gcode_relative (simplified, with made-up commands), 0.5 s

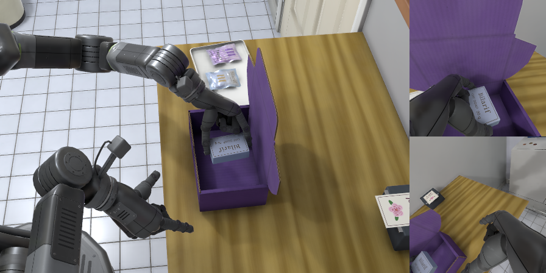R 473 -89 198, 50 57 -65, 51 -80 -31, 72, tips 15 -12 123, 16 105 124, 6 43 75, -10 40 66, -21 39 60. L 591 108 100, 11 -57 -81, -98 -19 0, 54, tips 15 -1 125, 15 -95 126, 6 -45 63, -10 -42 56, -22 -42 51. Base. Camera 521 -550 1013, 2 60 -80, 100 -3 0

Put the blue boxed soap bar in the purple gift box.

T1 G91 G1 X0.0 Y-0.3 Z0.0 A0.0 B0.0 C0.0 S71.5
T2 G91 G1 X5.2 Y-21.6 Z-61.4 A-0.1 B0.3 C-0.3 S38.9
